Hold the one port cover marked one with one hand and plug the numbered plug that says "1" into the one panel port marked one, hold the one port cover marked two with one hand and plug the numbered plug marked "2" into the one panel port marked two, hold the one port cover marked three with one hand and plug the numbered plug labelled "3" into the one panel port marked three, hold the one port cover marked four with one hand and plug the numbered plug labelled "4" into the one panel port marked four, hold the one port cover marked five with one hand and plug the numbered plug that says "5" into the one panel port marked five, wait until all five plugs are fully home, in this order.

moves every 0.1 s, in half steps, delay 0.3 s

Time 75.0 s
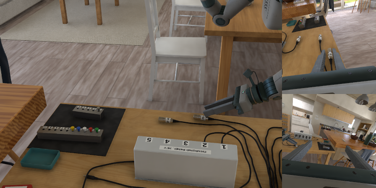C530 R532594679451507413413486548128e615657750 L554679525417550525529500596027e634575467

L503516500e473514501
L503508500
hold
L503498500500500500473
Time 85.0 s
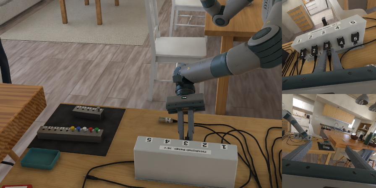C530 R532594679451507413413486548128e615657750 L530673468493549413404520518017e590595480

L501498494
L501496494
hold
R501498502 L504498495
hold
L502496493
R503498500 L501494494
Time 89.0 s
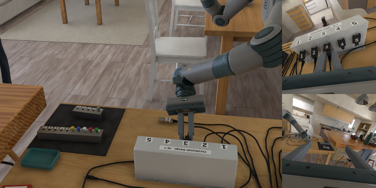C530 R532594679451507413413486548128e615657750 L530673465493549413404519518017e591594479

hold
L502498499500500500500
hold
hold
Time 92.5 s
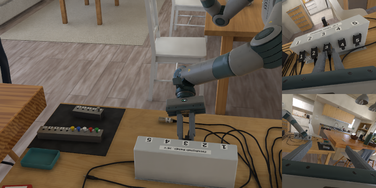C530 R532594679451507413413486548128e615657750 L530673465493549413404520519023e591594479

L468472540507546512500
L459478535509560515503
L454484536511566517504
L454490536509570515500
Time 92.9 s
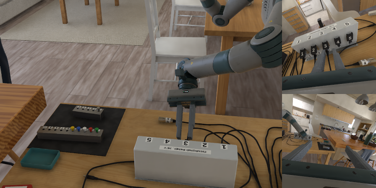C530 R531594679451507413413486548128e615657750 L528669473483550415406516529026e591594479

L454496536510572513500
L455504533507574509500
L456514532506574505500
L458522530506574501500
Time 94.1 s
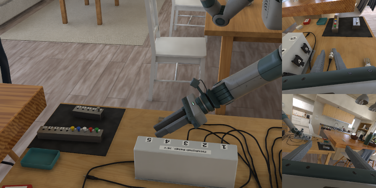C530 R531594679451507413413486548128e615657750 L506676489415553496495500600030e620581468

hold
hold
L496508501499492506500
L491520502500486510500
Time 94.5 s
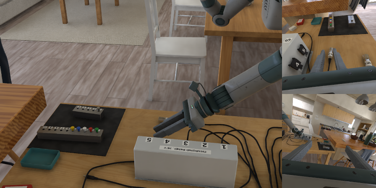C530 R532594679451507413413486548128e615657750 L505677489416555503503500600030e620581468

L492530503500486510500
L495532504
L498530501500496503500
L501526502
L503518500
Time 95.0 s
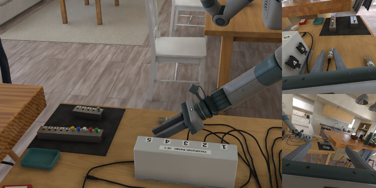C530 R532594679451507413413486548128e615657750 L504680489414551498497500600030e616583469

hold
hold
L504496502500500500470
hold
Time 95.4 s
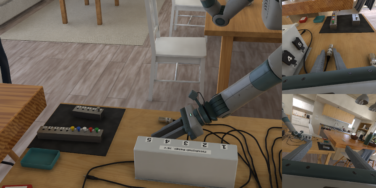C530 R532594679451507413413486548128e615657750 L504685489414550496495500600030e613586470

hold
L501498502
hold
hold
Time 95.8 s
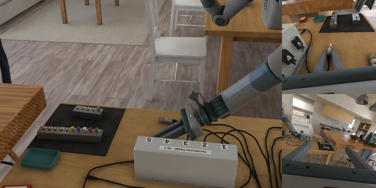C530 R532594679451507413413486548128e615657750 L504686489414550496495500600018e613586470

hold
L503480500498498501500
L502462499498492501500
L502450496500480503500
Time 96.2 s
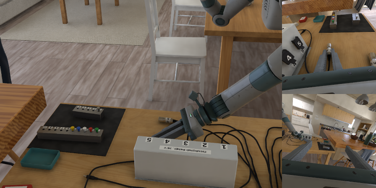C530 R532594679451507413413486548128e615657750 L504686489414550496495500600017e613586470

L504454495500464503500
L505460491500448503500
L509468488498438501500
L513472487498432501500
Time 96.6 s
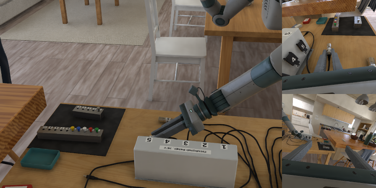C530 R532594679451507413413486548128e615657750 L504680489414549490488500599017e614585470

L516476485497428502500e421532526
L519480485497428502500e407530534
L518482484497428502500e401532542
L518488484497428500500
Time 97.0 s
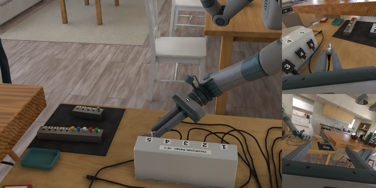C530 R531594679451507413413486548128e615657750 L505675486423549459453499588017e609587471

L518492484497426500500
L519498485498426501500
L519502485498426501500
L518508484498430501500
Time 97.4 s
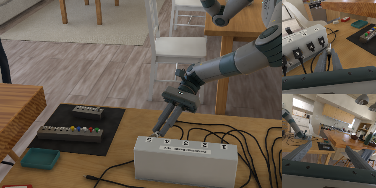C530 R531594679451507413413486548128e615657750 L508673483447548430420500561017e594592477

L515514486498434501500
L511522489497442500500
L508528494496452501500
L502532496496462501500
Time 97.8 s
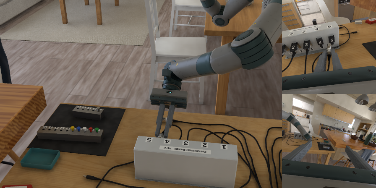C530 R531594679451507413413486548128e615657750 L511674480481547414402500521017e579599487

L500532497496470501500
L502522499496482501500
L501508502498492501500
L503500500
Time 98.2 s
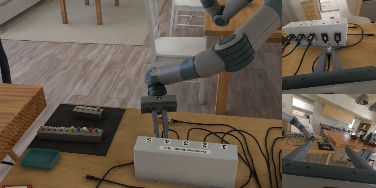C530 R531594679451507413413486548128e615657750 L511679478507545411400500492017e569605496

hold
hold
L503500490
L502504480
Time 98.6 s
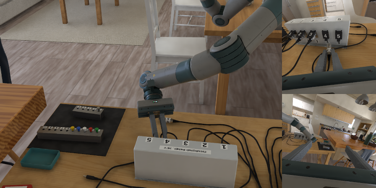C530 R532594679451507413413486548128e615657750 L511682478512545411401500486017e567608500

L505504474500498500500
L504502476
L504500479
L503496485
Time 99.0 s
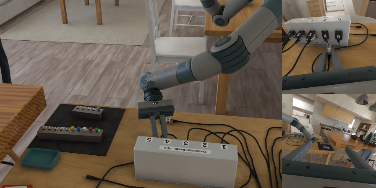C530 R531594679451507413413486548128e615657750 L511682476512545411401500486017e567608500

L504492492
L504488499
L508488504498504501500e502492496
L511488507498506501500e501486494
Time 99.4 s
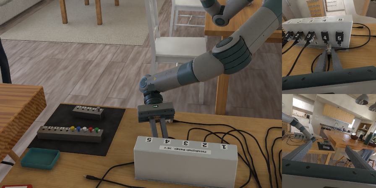C530 R531594679451507413413486548128e615657750 L512683472513545411401500486017e568608499

L513490510500510500500e507490489
L514488512500510500500
L514486512499512498500
L514484515499514498500
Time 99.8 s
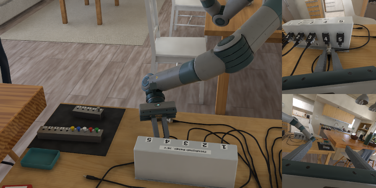C530 R531594679451507413413486548128e615657750 L513682473510545411401499489017e569607497

L511480514500516500500
L510474513503518500500
L509468508506518501500
L509466505504516499500
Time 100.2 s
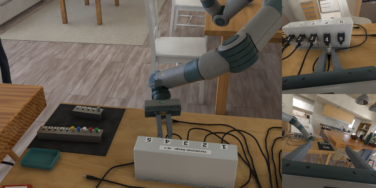C530 R532594679451507413413486548128e615657750 L515680475503544410400500497017e572605494

L507466502507512499500
L503468498507510499500
L500474490
L499484488504504499500
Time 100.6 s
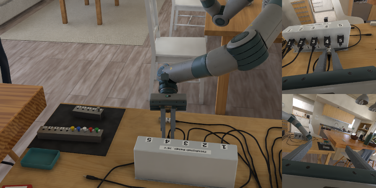C530 R532594679451507413413486548128e615657750 L516675476493547412400500507017e577601489

L499498486
L499510486500502500500
L499520488498502497500
L500522490498502494500
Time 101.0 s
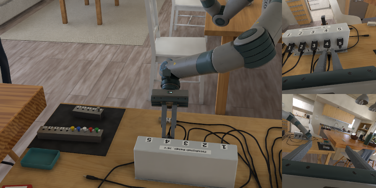C530 R532594679451507413413486548128e615657750 L516671475490551414401500511017e581597486

L501514494497500490500
L502504496499500488500
L507490499498500491500
L512482499
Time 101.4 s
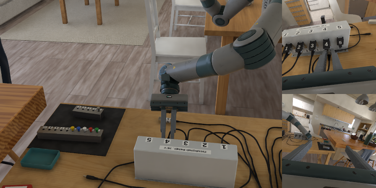C530 R531594679451507413413486548128e615657750 L515675472491550414401503512017e581598486

L512482499501500504500
L512488499501500512500
L507492499504500522500
L507494499505500529500
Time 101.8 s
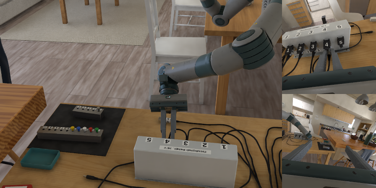C530 R531594679451507413413486548128e615657750 L516674472493550414401507512017e580598486

L504494499505500529500
L504496502503500523500
L503496500501498514500
hold
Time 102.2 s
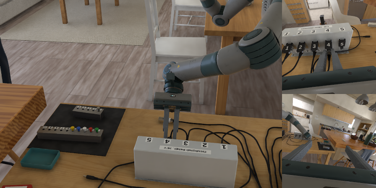C530 R531594679451507413413486548128e615657750 L517673472486551415401494512017e584597483

hold
hold
hold
L502496499
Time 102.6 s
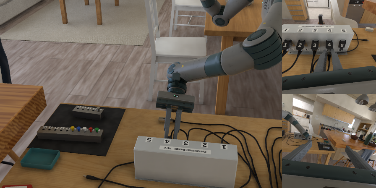C530 R531594679451507413413486548128e615657750 L517673471483551415402485511017e586597482

hold
L502496496
L501496494
L500496490
L499496486
L499496483
